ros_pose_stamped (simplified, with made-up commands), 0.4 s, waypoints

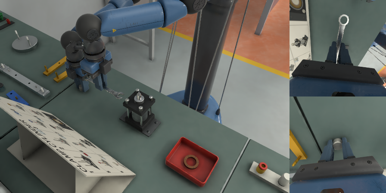R 554 -261 865, 3 0 -100, 0 100 0, 27. L 588 -94 1002, 0 0 -100, -100 -3 0, 13. Base. Camera 977 389 1599, -54 -41 -74, -59 80 -1
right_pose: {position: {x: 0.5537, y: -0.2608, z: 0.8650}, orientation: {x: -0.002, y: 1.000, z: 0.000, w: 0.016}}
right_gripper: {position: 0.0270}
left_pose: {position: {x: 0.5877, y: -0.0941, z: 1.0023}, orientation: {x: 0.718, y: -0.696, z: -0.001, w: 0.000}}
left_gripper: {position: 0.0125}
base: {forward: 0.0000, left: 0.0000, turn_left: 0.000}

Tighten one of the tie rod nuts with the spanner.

right_pose: {position: {x: 0.5537, y: -0.2606, z: 0.8649}, orientation: {x: -0.002, y: 1.000, z: 0.000, w: 0.017}}
right_gripper: {position: 0.0004}
left_pose: {position: {x: 0.5869, y: -0.0932, z: 0.9929}, orientation: {x: 0.718, y: -0.696, z: -0.001, w: 0.000}}
left_gripper: {position: 0.0002}
base: {forward: 0.0001, left: 0.0000, turn_left: 0.000}
